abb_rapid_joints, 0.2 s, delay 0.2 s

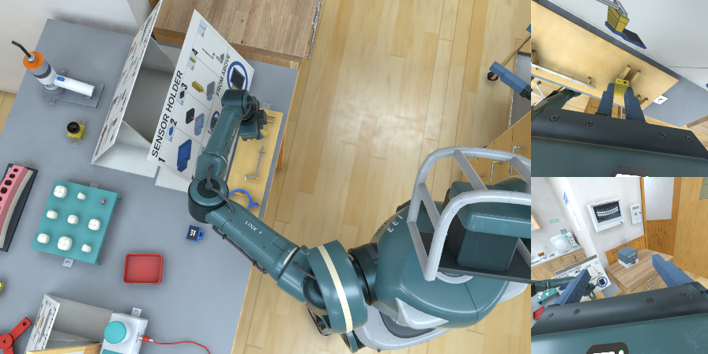R joints 41 63 27 141 -95 77 30, 353 -261 523, 89 45 -7, 46 -89 0, 110. L joints 84 36 -106 69 -72 67 99, 540 210 29, -8 -24 -97, 95 -31 0, 19. Torso joints 444. Base. Camera 20 356 1385, 27 -8 -96, -32 -95 -1
T_ROB_R: MoveAbsJ [40.7,62.9,27.3,141.0,-95.1,77.3,29.9], vmax, fine, tool0;
T_ROB_R: g_MoveTo 110.0;
T_ROB_L: MoveAbsJ [83.6,36.2,-106.1,68.8,-72.3,66.5,99.2], vmax, fine, tool0;
T_ROB_L: g_MoveTo 19.1;
Set_torso [444.3];
Set_base [0.0,0.0,0.0];

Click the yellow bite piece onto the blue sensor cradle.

T_ROB_L: MoveAbsJ [89.3,44.0,-104.9,82.4,-76.2,66.4,93.5], vmax, fine, tool0;
T_ROB_L: g_MoveTo 0.0;
